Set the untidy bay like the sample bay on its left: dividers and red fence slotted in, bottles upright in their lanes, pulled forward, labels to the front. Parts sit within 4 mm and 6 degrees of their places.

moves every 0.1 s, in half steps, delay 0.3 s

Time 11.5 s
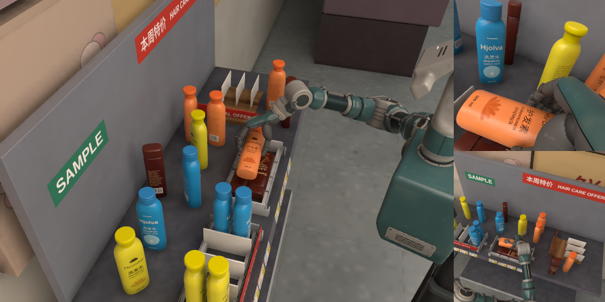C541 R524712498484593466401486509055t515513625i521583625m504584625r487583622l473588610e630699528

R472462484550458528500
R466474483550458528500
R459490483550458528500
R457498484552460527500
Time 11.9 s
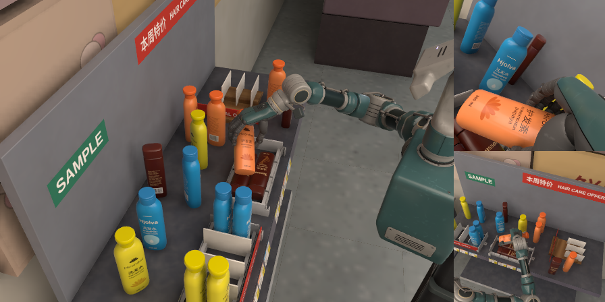C541 R517704497470595494409470473055t516513625i521583625m504583625r487582621l473589609e624696529

R456502482552460527500
R457506484552458527500
R458514485552458527500
R461522489550458528500t499530493
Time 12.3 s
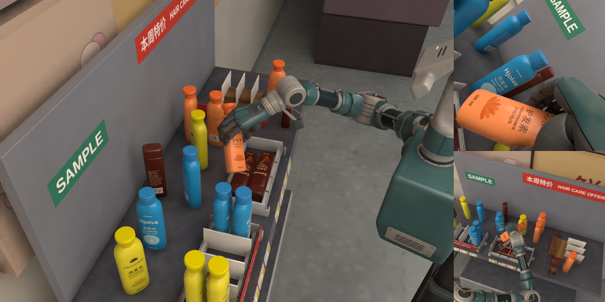C541 R508702494451586515428470437055t517513625i521583625m504583625r487582621l473588610e618696528

R464526487549460527500
R469530488543466525500
R475532489536472520500
R486540492523482512500
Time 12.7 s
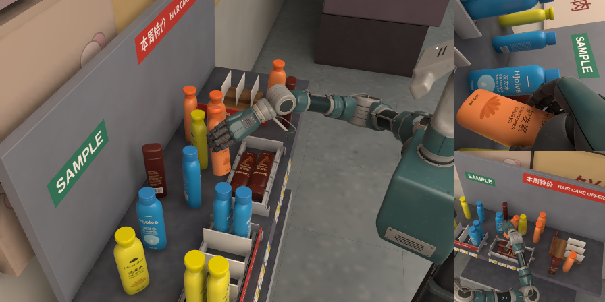C541 R498705493429566524456485411055t517513625i521583625m504583625r487582621l473588610e614698526

R495540496512490504500t498529494i500483498r501497500
R501528497
hold
hold
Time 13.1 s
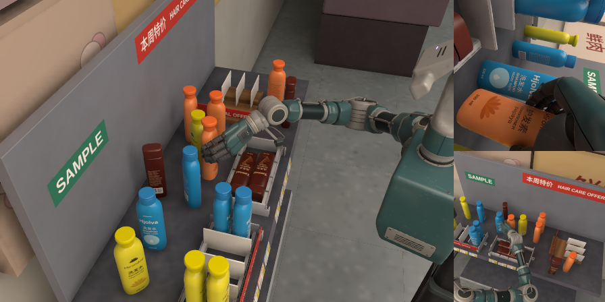C541 R493712491418552524473501404055t517513624i521583625m504583625r487582621l473588610e613700525

hold
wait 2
R502496496
Rt497529494
hold
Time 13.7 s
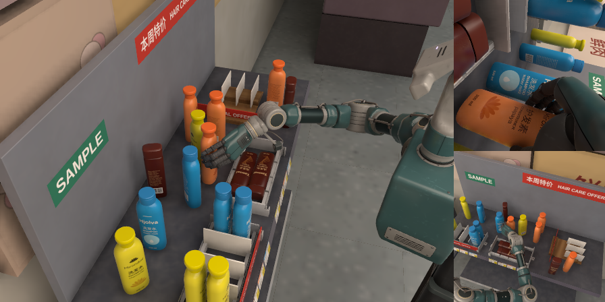C541 R493714491418552523474502403055t516513625i521583625m504583625r488582621l473588610e614701524

hold
R502508496503500501500
R501518495
R503524493503502501500
R501520495502502499500t498522496i500488499m501493499r500498500
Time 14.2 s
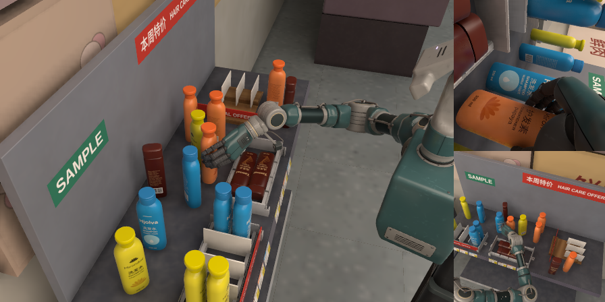C541 R493715491417551524474502404055t515513625i521582625m504583625r488582622l473588609e614701524

R501512495502500499500t499508500i500496500m500498500r500499500
Rt500499500i500501500m500501500r500501500
Rt500499500l500501500
Rt500499500i500502500m500502500r500502500l500503499
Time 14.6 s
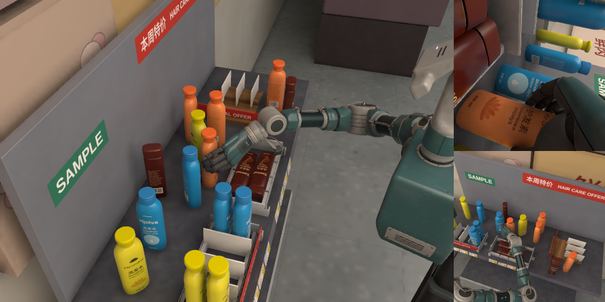C541 R493719491418551525473504404056t515512625i521583625m504583626r488582622l473588609e614703524

Ri500503500m500503500r500503500
R501500497t500495500i500506500m500506500r500506500l500506498
Rt500491499i500508500m500508500r500508500l500508497
Ri500505500m500505500r500506500l500506498
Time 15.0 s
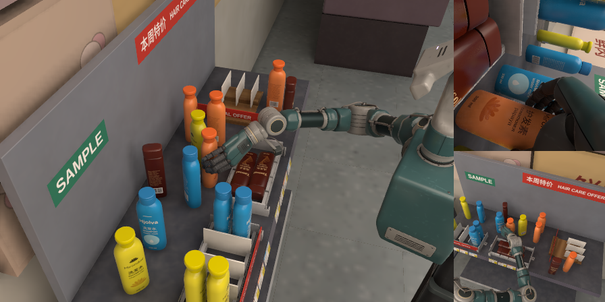C541 R493719491418551525473504404062t515508625i521585626m504586626r488584622l473591609e614703524

Rt500497500m500501500l500502499
Rl500499501
Rl499498501
Rt500501500l499498501
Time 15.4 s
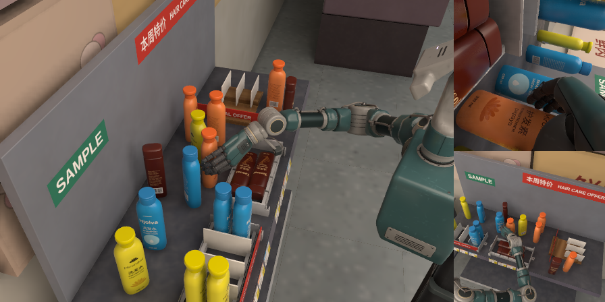C541 R493719491418551525473504404077t515500624i521592626m504592626r488592622l473596606e614703524

hold
hold
R512482493t500498500i500502500m500502500r500502500l500501500
R526464489t500502500i500498500m500498500r500498500l500498501
R535454484495506499500t500505500i500498500m500499499
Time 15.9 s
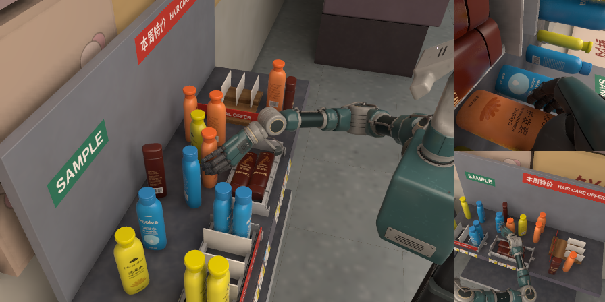C541 R493719491418551525473504404075t515502624i521592626m504591626r488592622l472594608e614703524

R534458482489512497500t500515500i500493500m500496499
R526472477480522494500t500501500i499500500m500499500
R521486473470534490500i499500500
R518494468462542488500i500502500
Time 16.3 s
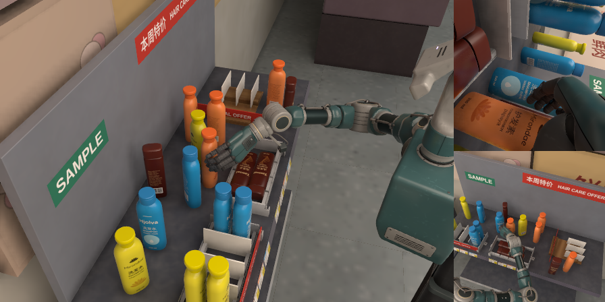C541 R499713489419553526471502404071t515505624i521590626m504590625r488590622l472592608e618701526

R520496467458548488500
R522496466457550486500
R520496467457550486500
R517500471457548486500
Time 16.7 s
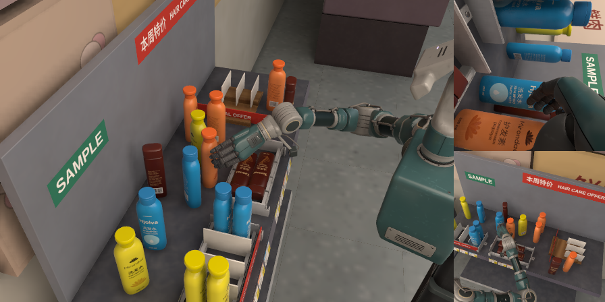C541 R504710484430565531448485416070t515505624i521589626m504590625r488590622l472592608e617708521

R517506474455548487500
R514516477457550486500
R510526482456550485500
R508530486457548486500
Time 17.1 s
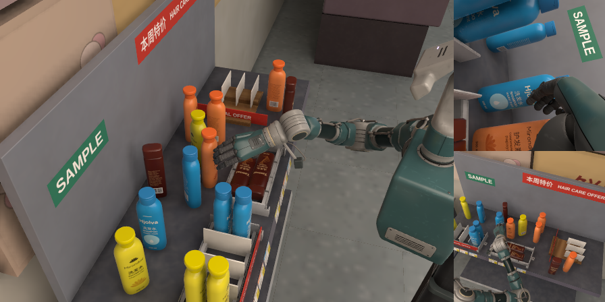C541 R508711478449581530421470446070t515505624i521590626m504590625r488590622l472592608e612718512

R507532489457548486500
R509532488459548487500
R508530486461544486500
R505524490470534490500
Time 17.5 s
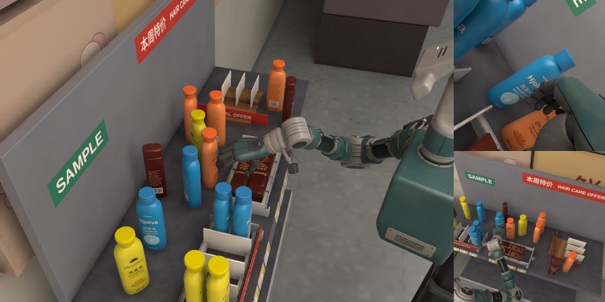C541 R511717475466593517406468488070t515505624i521590626m504590625r488590622l472592608e608726502

R503516493479524492500
R504508495
R502500496497504499500
hold
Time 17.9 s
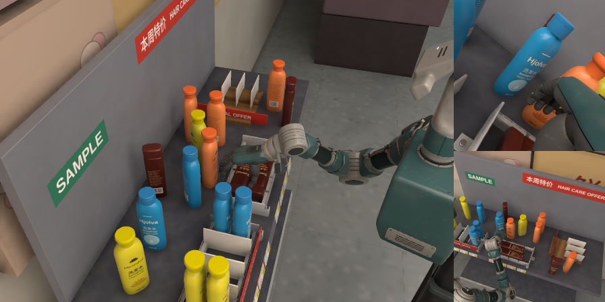C541 R512723473477597501405478522070t515505624i521590626m504590625r488590622l472592608e606731493

hold
R501516497
R501532497503500501500
R502548499
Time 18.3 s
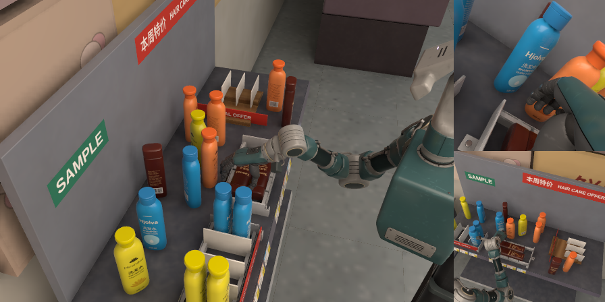C541 R513723473478598498406479526070t515505624i521590626m504590625r488590622l472592608e606732492

R500550500504500502500
R502546499
R502534499
R504518511
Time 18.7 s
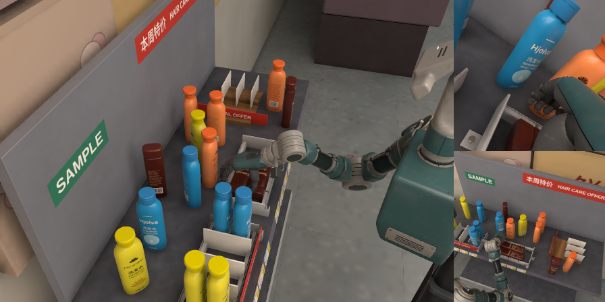C541 R513730473478598499406479526070t515505624i521590626m504590625r488590622l472592608e611734491

R507506524
R509500530
R508500525t499503500i500498500m500497500r500497500l500497501
R507500519t499505500i500496500m500495500r500495500l500495501
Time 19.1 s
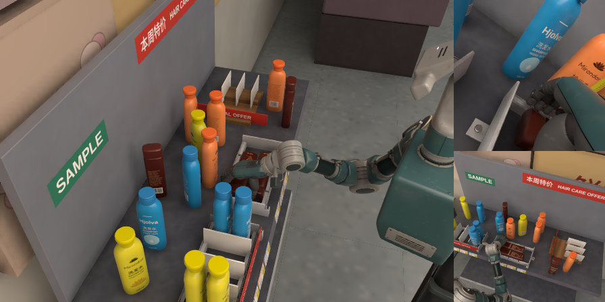C541 R513736474477597500406478526070t516504624i521590626m504590625r488590622l472592608e616735492

R503500510m500495500l500495501
R502500503t499505500i500496500m500501500r500495500l500496500
Rt499504500i500496500m500502500
Rt499502500i500499500m500499500
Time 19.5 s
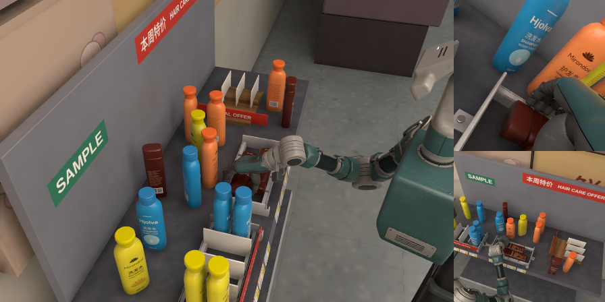C541 R515736480477597500406478526065t517507624i521587626m504587625r488587622l472587610e618735494

Rt500510500i500495500m500495500l500498500
R501500497t500520497i500490499m500492499r500497500
Rt501528495i500485499m499490499r500496500l500497500
Rt499495500i500499500m499497500r500499500l500501500
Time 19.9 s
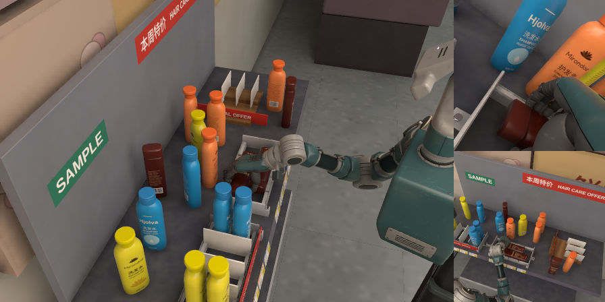C541 R515736480477597500406478526060t516511624i521584626m505587625r488584622l472585609e618734494

Rt499502500i500498500m499499500l500499500
Rt500514498i500492499m500496500r500498500l500498500
Rt502527494i499486498m500494499r500497500
Rt502530492i499484498m500493499
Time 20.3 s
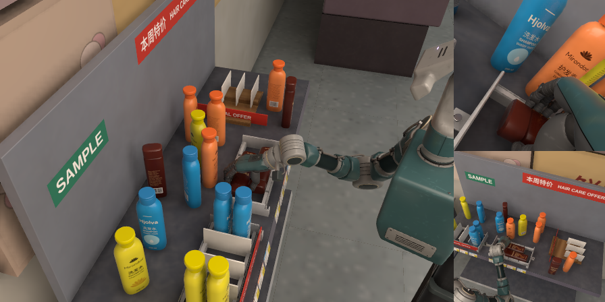C541 R515736480477597500406477526052t515516624i521583626m504584625r488583622l472583609e618734494

R502498499497502499500i499483498m500491499r500496500l500499500
R502480503486502504500l500499500
R503460510472500508500t502527493
R509436523454500514500l500499500
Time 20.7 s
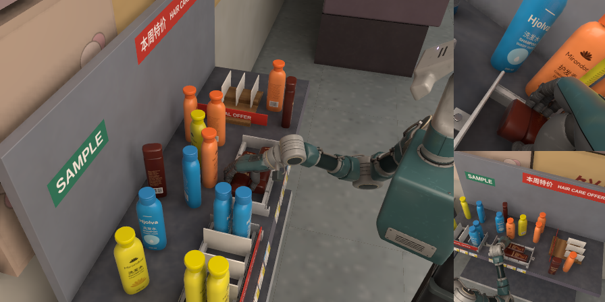C541 R515736480477597500406478526049t515519624i521583625m505584625r488584622l472580609e618735494

R511424533443500518500
R515422547437502519500
R517426555434502519500
R520434565434500519500
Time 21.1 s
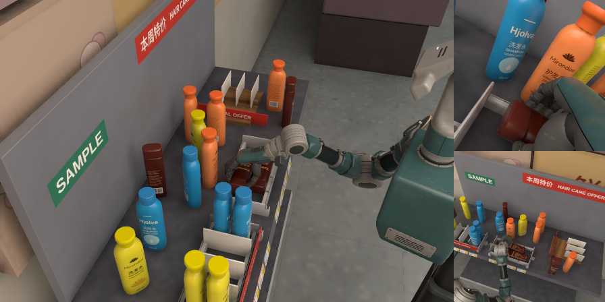C541 R516727483471593477407479531049t515519624i521582625m504583625r488583622l473579609e621734497

R524440570435500520500
R525442576435500520500
R524440574439502518500
R519432563448502515500
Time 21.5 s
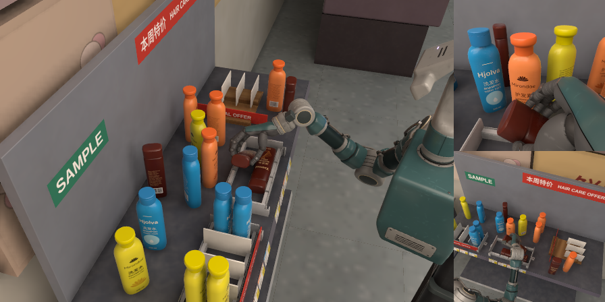C541 R519711494460568439410483540049t515519624i521582625m504583625r488583622l473579609e625733499

R515428547460504510500
R504442530473516502500t503527493r500496499
R492466514480530491500
R482484501483546480500
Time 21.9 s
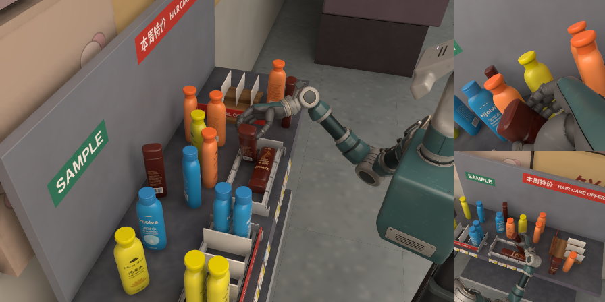C541 R523697508453533418412490547049t515519624i520582625m504583625r488582622l473579609e623732500

R474494492486556476500e493510485
R468498489489564481500e473520463
R461498489490568495500
R453502488494562518500e467540415
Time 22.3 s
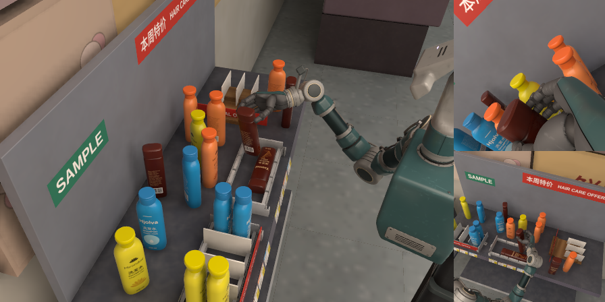C541 R520690512436526428426505567049t516519624i520582625m504583625r487582621l473579609e623733499

R449506489500550539500e492540414
R453512491503530547500e515530435
R460520492505514544500e520518460
R475534494504506530500e525512483
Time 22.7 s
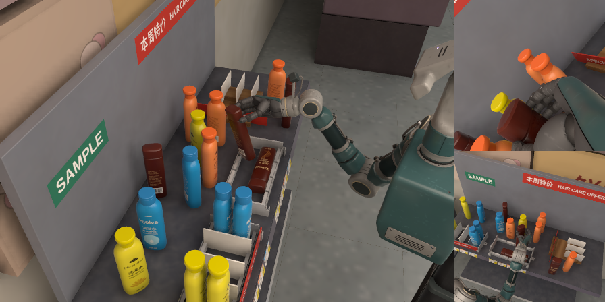C541 R510690511410519461462509592049t516519624i520582625m504583625r487582621l473579609e618740484

R489540493503502517500e526508493
R497526495e516504500
Rt501527493i501483498e504500500
hold
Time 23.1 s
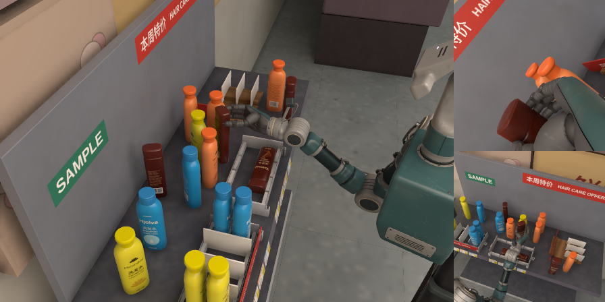C541 R503694511404495471471498596049t516519624i520582625m504583625r487582621l473579609e622743478

hold
R501506495501502495500e504498507
R501514495504504491500e506498510
R501518495504502491500e509498511
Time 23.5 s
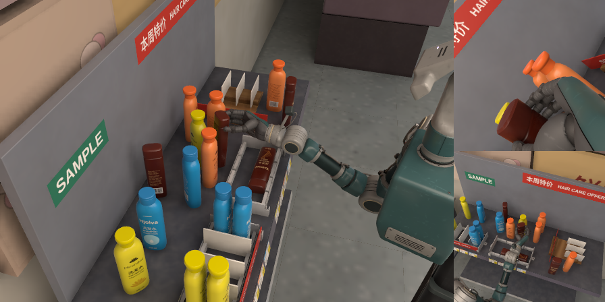C541 R503697511405493471471498596049t515519624i521582625m504583625r488582621l473579609e623743478

R500516496t501521496i500487499m500494499r500497500e508498509
R500510496502500499500t500507499i500496500m500498500r500499500e506498506
Rt500499500i500501500m500501500r500501500l500501500
Rt500499500i500502500r500502500l500502500
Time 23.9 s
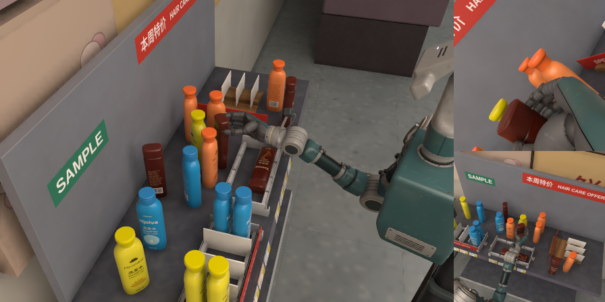C541 R503700511404499472472498596049t515519624i521582625m504583625r488582621l473579609e625743480

Rt500499500i500502500m500502500r500502500l500503500
R501500497t500499500i500502500m500502500r500503500l500503500
Rt500494500i500505500m500506500r500505500l500506500
Rt500489500i500508500m500507500r500507500
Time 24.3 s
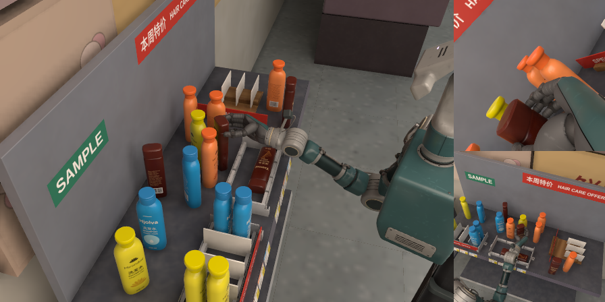C541 R503701510404499472472497596053t515516624i521584625m504584626r488584621l473580609e625742480

Rt500491500i500505500m500505500r500504500l501503500
Ri500501500m500501500r500500501l501501500
Rt500499500i500497500m500497500r500498500l500502500
Ri500496500m500496500r500498500
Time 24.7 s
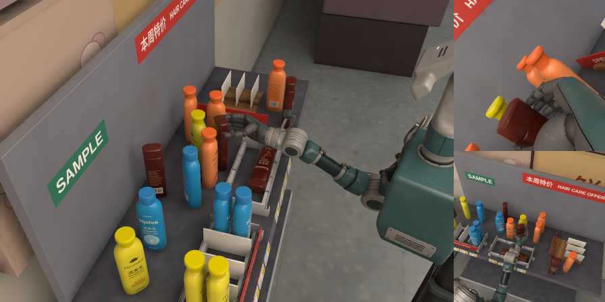C541 R503701510404499472472497596067t515509625i521591626m504591626r488590621l472587609e625743480

Rl499502500
hold
hold
R521486504t500498500i500501500m500502500r500502500l500503499
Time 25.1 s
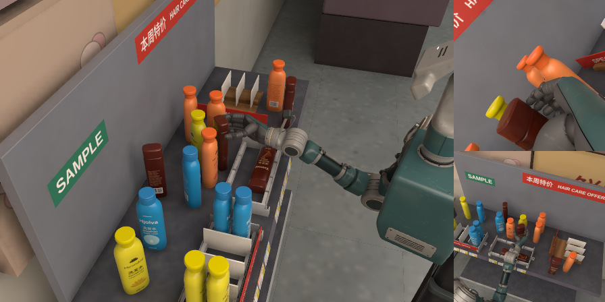C541 R503701510404499472472497596067t515506625i521588626m504588626r488588621l473589609e625743480

R541474510502500499500t500497500i500502500m500503500r500503500l500504499
R551472511506498494500
R546480507513496487500
R535492500527490475500i500501500
R524504490537486464500
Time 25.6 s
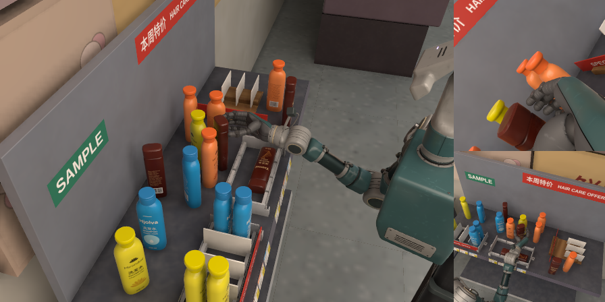C541 R508698512404500472472497596070t515504625i521589626m504590626r488590621l473591609e631741484

R521512485544482457500e544422611
R521516480548482452500e535412608
R521516480549482449500e518410596
R520516479549480449500e502418576
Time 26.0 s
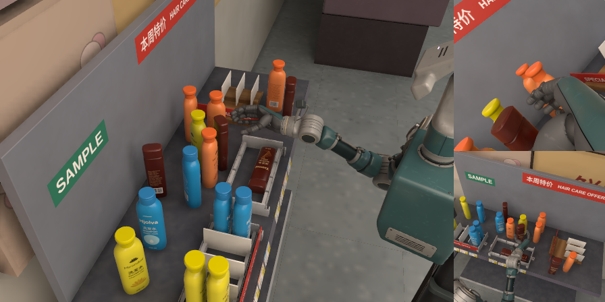C541 R515699511409526468463484592072t515503625i521590626m504591626r488591621l473591609e640731503

R518520480549480449500e491428562
R519520477550480451500
R518520475549480449500
R517520474549480449500
